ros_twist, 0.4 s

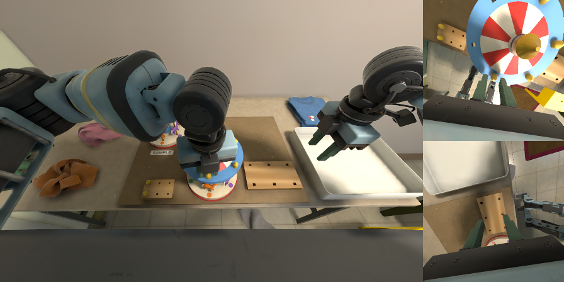R 403 -299 213, 0 0 -100, -100 -1 0, 43. L 338 9 208, -1 0 -100, 18 -98 0, 26. Base. Head 0 51. Camera 176 0 536, 62 0 -78, 0 -100 0

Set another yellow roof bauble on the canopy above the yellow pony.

right_twist: {linear: {x: 0.000, y: 0.000, z: 0.000}, angular: {x: 0.00, y: 0.00, z: 0.00}}
right_gripper: {position: 0.043}
left_twist: {linear: {x: -0.012, y: 0.158, z: -0.008}, angular: {x: 0.00, y: 0.00, z: 0.05}}
left_gripper: {position: 0.026}
cmd_vel: {linear: {x: 0.000, y: 0.000}, angular: {z: 0.000}}
head: {pan: 0.00, tilt: 0.00}
